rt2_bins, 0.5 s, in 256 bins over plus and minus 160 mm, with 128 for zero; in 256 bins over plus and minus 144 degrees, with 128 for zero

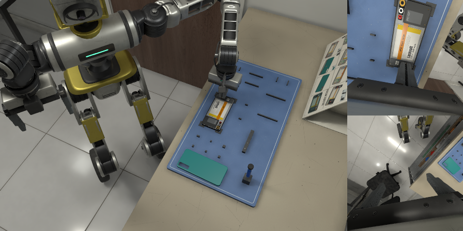R 359 -183 381, 0 0 -100, 0 100 0, 110. L 272 393 45, 1 0 -100, -77 -64 0, 3. Base. Camera 910 -45 1059, -52 19 -83, 40 92 -4

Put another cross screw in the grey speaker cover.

0 128 128 128 128 128 128 0 109 127 121 128 128 128 255 128 128 128
